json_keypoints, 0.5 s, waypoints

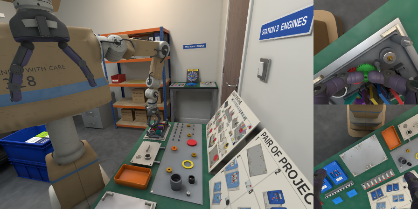R 284 10 1228, 0 0 -100, 0 100 0, 126, tips 0 -74 146, 0 74 147. L -13 509 809, 0 0 -100, -1 100 0, 4, tips 0 11 129, 0 -10 130. Base. Camera 674 -28 1287, -72 60 -34, 66 75 -7
{"right": {"points": [284.2, 10.2, 1348.3, 284.0, -63.2, 1228.5, 284.0, 82.9, 1228.1], "thumb": [0.0, -74.4, 146.1], "index": [0.0, 73.6, 146.7]}, "left": {"points": [-14.0, 508.8, 928.8, -13.6, 520.6, 808.8, -13.3, 496.6, 808.8], "thumb": [0.0, 10.8, 129.4], "index": [0.0, -9.8, 130.2]}, "base": [0.0, 0.0, 0.000]}

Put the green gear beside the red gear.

{"right": {"points": [284.0, 10.0, 1348.3, 283.9, -63.3, 1228.5, 283.9, 82.8, 1228.1]}, "left": {"points": [-13.2, 508.6, 927.2, -12.7, 518.5, 807.2, -12.5, 498.5, 807.2], "thumb": [0.0, 6.6, 127.1], "index": [0.0, -2.1, 126.4]}, "base": [-0.1, 0.0, 0.000]}
